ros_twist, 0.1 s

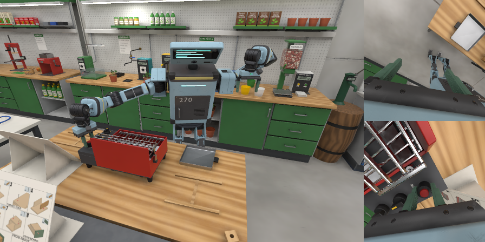R 474 -634 1016, 0 1 -100, 78 -63 -1, 32. L 297 314 1258, 0 0 -100, 0 -100 0, 110. Base. Camera 1380 -165 1615, -89 6 -46, 6 100 0

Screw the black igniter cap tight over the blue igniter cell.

right_twist: {linear: {x: 0.000, y: 0.000, z: 0.000}, angular: {x: -0.03, y: 0.02, z: -2.25}}
right_gripper: {position: 0.026}
left_twist: {linear: {x: 0.000, y: 0.000, z: 0.000}, angular: {x: 0.00, y: 0.00, z: 0.00}}
left_gripper: {position: 0.110}
cmd_vel: {linear: {x: 0.000, y: 0.000}, angular: {z: 0.00}}
